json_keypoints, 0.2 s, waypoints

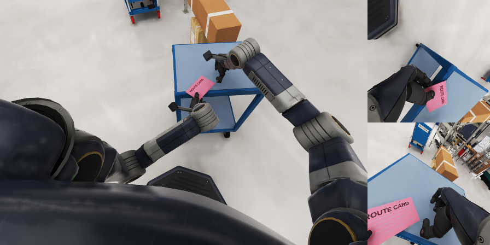R 610 22 673, -4 8 -100, 95 30 -1, 28, tips 16 17 106, 16 76 107, 6 44 75, -10 40 67, -22 39 59. L 488 84 643, 97 16 -21, 23 -14 96, 5, tips 15 -35 124, 21 -55 126, 4 -55 126, -12 -56 122, -28 -58 110. Camera 92 18 1198, 42 13 -90, 30 -96 0
{"right": {"points": [615.0, 13.3, 792.4, 587.7, 15.2, 673.2, 633.3, 29.5, 672.5], "thumb": [16.2, 17.3, 106.4], "index": [16.2, 76.5, 107.3], "middle": [6.2, 43.6, 74.6], "ring": [-9.7, 40.1, 66.5], "little": [-21.7, 39.2, 59.4]}, "left": {"points": [372.2, 65.1, 668.1, 490.9, 82.7, 655.6, 485.1, 86.2, 631.1], "thumb": [15.4, -35.0, 124.3], "index": [21.0, -55.4, 125.8], "middle": [4.2, -55.3, 125.6], "ring": [-12.5, -56.3, 121.9], "little": [-27.8, -57.6, 109.6]}}

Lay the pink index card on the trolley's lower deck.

{"right": {"points": [649.5, -26.3, 793.1, 623.9, -24.9, 673.4, 671.3, -18.6, 672.9], "thumb": [16.1, 17.1, 106.1], "index": [16.2, 76.8, 107.4], "middle": [6.3, 43.6, 74.7], "ring": [-9.7, 40.1, 66.6], "little": [-21.5, 39.2, 59.3]}, "left": {"points": [372.2, 65.1, 667.8, 490.3, 83.2, 652.6, 485.7, 85.9, 633.4], "thumb": [15.4, -39.0, 124.3], "index": [21.0, -50.3, 125.8], "middle": [4.1, -50.1, 125.6], "ring": [-12.5, -51.1, 121.8], "little": [-27.8, -52.6, 109.6]}}
